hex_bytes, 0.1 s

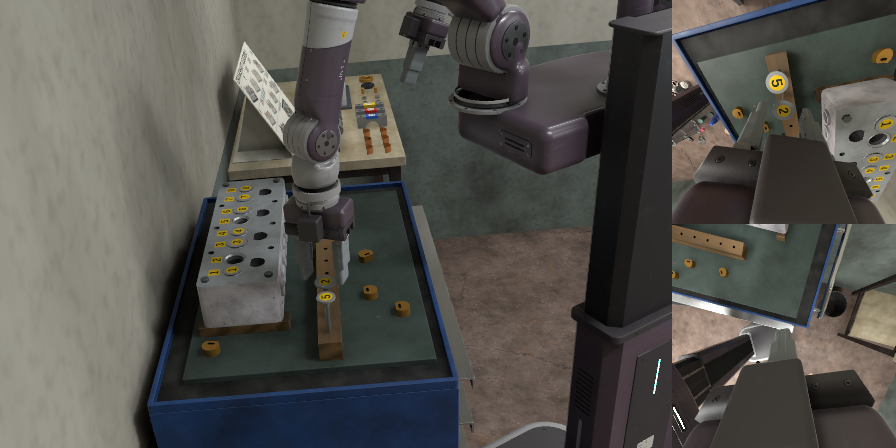R 112 463 1429, -36 92 -18, -45 0 89, 0. L -65 605 947, -1 100 -1, -94 0 35, 47. Base. Camera 736, -4 48 87, 100 8 0

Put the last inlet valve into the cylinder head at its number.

800800800800800800FFE80780082F8008008007F1800800800
